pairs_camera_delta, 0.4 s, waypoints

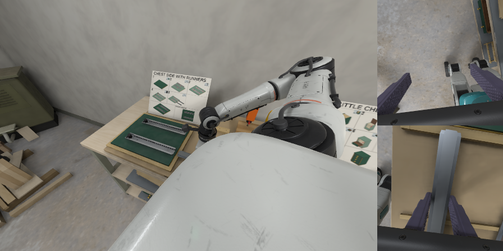R 70 169 595, 0 75 66, 38 -61 69, 37. L -348 257 28, 0 75 66, 53 -56 64, 128. Base. Head -58 41. Camera 1358, 0 -75 -66

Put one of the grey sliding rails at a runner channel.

R: position x=-15 y=-4 z=+5 rotation rx=+0.0 ry=-0.1 rz=+0.1 grip=-10 | L: position x=+0 y=+0 z=+0
